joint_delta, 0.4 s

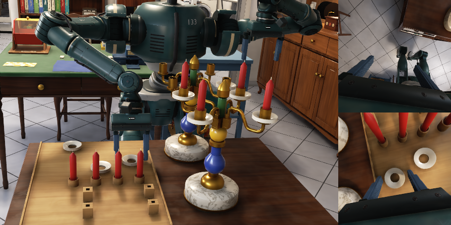R joints 101 39 -120 101 -111 55 72, 548 -187 26, 42 0 -91, -1 -100 0, 68. L joints 136 77 -99 135 -56 108 -117, 260 282 253, 0 0 -100, 0 -100 0, 110. Torso joints 320. Base. Camera 1520 -290 543, -91 19 -36, 18 98 7

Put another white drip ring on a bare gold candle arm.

R499500500499499499500460 B500500500
